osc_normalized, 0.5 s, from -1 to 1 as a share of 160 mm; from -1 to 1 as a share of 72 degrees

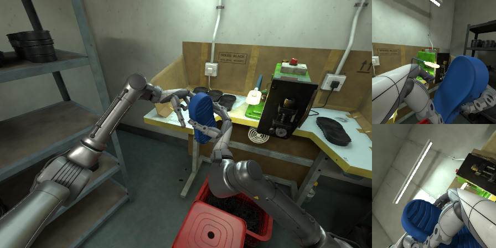R 655 -62 999, 72 63 27, 56 -77 31, 80, tips 10 -3 135, 26 93 136, 7 94 135, -11 96 131. L 704 -34 965, -34 -63 -70, -66 69 -30, 104, tips 9 10 133, 25 -111 135, 7 -113 135, -11 -43 71. Base. Head 0 32. Camera 145 0 1278, 84 0 -54, 0 -100 0

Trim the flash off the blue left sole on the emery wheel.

[0.000, 0.000, 0.000, 0.000, 0.000, 0.000, -0.25, 0.000, 0.000, 0.000, 0.000, 0.000, 0.000, 0.000, 0.000, 0.000, 0.000, 0.000, 0.000, -0.108, -0.109, -0.051, 0.004, -0.003, 0.000, -1.00, 0.000, 0.000, 0.000, 0.000, 0.000, 0.000, 0.000, 0.000, 0.000, 0.000, 0.000, 0.000, 0.000, 0.000, 0.000, 0.000, 0.000]
